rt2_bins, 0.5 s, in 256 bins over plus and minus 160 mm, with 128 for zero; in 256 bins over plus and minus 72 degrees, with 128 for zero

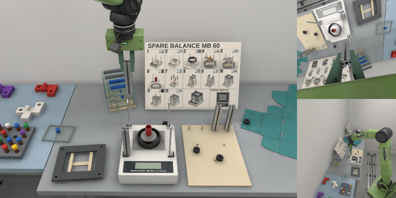R 707 17 331, 0 0 -100, -54 84 0, 22. Base. Camera 141 -451 814, 64 44 -64, 56 -83 -1

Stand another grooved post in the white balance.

0 126 130 117 128 128 128 226 128 128 128
